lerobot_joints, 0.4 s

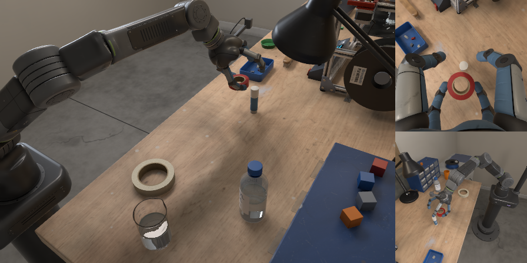R joints -107 -51 -110 68 115 -55 -15, 603 -437 152, 50 -37 -79, -87 -24 -44, 84, tips 0 -50 147, 50 0 147, 0 50 147, -51 -1 146. Camera -137 -829 632, 59 48 -64, 58 -81 -8
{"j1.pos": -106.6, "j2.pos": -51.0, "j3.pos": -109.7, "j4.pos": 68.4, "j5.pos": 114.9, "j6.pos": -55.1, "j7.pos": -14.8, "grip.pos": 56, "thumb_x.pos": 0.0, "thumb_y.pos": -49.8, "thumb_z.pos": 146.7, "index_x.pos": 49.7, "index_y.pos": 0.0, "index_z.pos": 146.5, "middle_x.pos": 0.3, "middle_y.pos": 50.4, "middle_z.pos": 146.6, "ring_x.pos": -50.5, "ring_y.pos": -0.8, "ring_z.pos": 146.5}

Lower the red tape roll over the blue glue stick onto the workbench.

{"j1.pos": -110.5, "j2.pos": -54.2, "j3.pos": -110.7, "j4.pos": 61.6, "j5.pos": 114.2, "j6.pos": -56.7, "j7.pos": -17.7, "grip.pos": 46, "thumb_x.pos": 0.0, "thumb_y.pos": -50.0, "thumb_z.pos": 146.7, "index_x.pos": 50.1, "index_y.pos": 0.0, "index_z.pos": 146.6, "middle_x.pos": -2.7, "middle_y.pos": 44.9, "middle_z.pos": 146.1, "ring_x.pos": -44.5, "ring_y.pos": 3.2, "ring_z.pos": 146.4}
